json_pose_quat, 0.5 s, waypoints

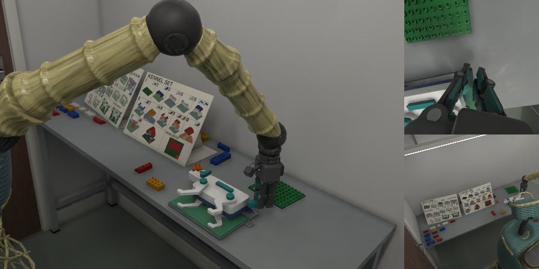R 621 -723 65, 0 0 -100, -65 -76 0, 18. Base. Camera -350 -1141 781, 75 51 -43, 58 -82 3
{"arm": {"position": [0.621, -0.723, 0.065], "rotation": [0.001, 0.938, -0.346, -0.001], "gripper": 0.018}, "base": [0.000, 0.000, 0.000]}

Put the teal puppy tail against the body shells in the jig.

{"arm": {"position": [0.621, -0.722, 0.053], "gripper": 0.011}}
